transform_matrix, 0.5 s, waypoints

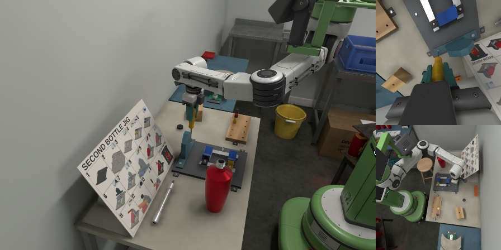R 772 145 170, 0 0 -100, 25 97 0, 27. Base. Camera 530 1092 797, 22 -79 -57, -96 -29 4
matrix: -0.969 0.248 0.004 0.772 0.248 0.969 -0.003 0.145 -0.004 -0.002 -1.000 0.170; gripper: 0.027
base: 0.000 0.000 0.000

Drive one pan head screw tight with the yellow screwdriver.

matrix: -0.992 -0.122 0.003 0.771 -0.122 0.992 0.002 0.145 -0.003 0.002 -1.000 0.175; gripper: 0.000
